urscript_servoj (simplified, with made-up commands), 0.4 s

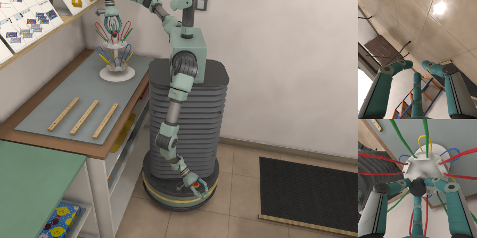R joints 126 59 -107 89 -100 127 -108, 443 -343 1074, -11 26 -96, 10 -96 -27, 35, tips 0 -25 146, 23 13 146, -22 13 146. L joints 19 27 -130 63 -136 74 10, -88 396 394, -62 54 -57, 38 -43 -82, 24, tips 0 20 146, 17 -10 147, -17 -10 146. Torso joints 284. Base. Camera 198 1503 1781, -8 -80 -60, -100 7 5
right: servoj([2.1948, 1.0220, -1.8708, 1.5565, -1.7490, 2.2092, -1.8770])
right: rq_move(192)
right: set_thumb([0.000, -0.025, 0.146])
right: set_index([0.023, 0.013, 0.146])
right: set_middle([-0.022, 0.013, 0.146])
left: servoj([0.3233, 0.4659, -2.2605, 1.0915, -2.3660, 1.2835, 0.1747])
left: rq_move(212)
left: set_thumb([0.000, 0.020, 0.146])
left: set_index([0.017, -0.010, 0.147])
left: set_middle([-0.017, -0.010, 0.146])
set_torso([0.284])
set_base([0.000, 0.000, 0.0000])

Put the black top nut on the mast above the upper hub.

right: servoj([2.2717, 0.9757, -1.9274, 1.6767, -1.8673, 2.1974, -2.1270])
right: rq_move(177)
right: set_thumb([0.000, -0.030, 0.147])
right: set_index([0.027, 0.015, 0.147])
right: set_middle([-0.026, 0.016, 0.146])
